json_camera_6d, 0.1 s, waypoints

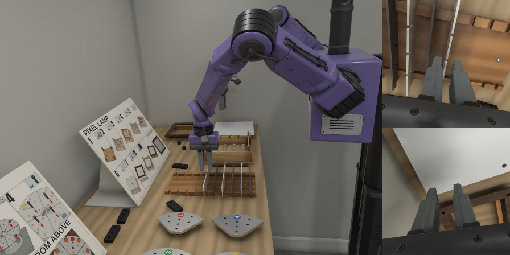R 161 -108 1489, 8 94 33, -33 34 -88, 23. L 51 135 996, 8 94 33, -98 2 19, 15. Base. Camera 531, -8 -94 -33
{"right": {"position": [0.161, -0.108, 1.489], "rotation": [0.940, 0.038, -0.339, -0.331, 0.336, -0.882], "gripper": 0.023}, "left": {"position": [0.051, 0.135, 0.996], "rotation": [-0.172, 0.337, -0.926, -0.982, 0.021, 0.190], "gripper": 0.015}, "base": [0.000, 0.000, 0.000]}

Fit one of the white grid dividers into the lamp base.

{"right": {"position": [0.161, -0.108, 1.488], "rotation": [0.940, 0.038, -0.339, -0.331, 0.336, -0.882], "gripper": 0.023}, "left": {"position": [0.052, 0.154, 1.002], "rotation": [-0.179, 0.343, -0.922, -0.980, 0.021, 0.198], "gripper": 0.015}, "base": [-0.001, 0.000, 0.000]}
